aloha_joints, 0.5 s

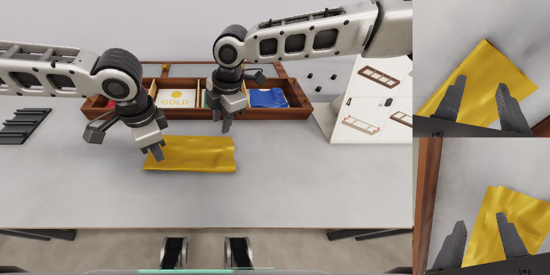R joints 101 20 -109 94 101 -73 -47, 437 -42 63, -1 3 -100, -88 -47 0, 40. L joints 97 43 -103 125 89 -79 20, 347 128 62, 2 -2 -100, 88 47 1, 40. Torso joints 322. Base. Head 0 52. Camera 115 0 408, 62 0 -79, 0 -100 0
[1.692, 0.749, -1.796, 2.177, 1.545, -1.377, 0.345, 0.36, 1.767, 0.347, -1.897, 1.645, 1.763, -1.280, -0.826, 0.36, 0.322, 0.000, 0.000, 0.000, 0.002, 0.906]

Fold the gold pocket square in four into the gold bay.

[1.666, 0.671, -1.783, 2.236, 1.491, -1.371, 0.807, 0.36, 1.717, 0.261, -1.856, 1.516, 1.777, -1.309, -1.179, 0.36, 0.323, 0.000, 0.000, 0.000, 0.002, 0.906]
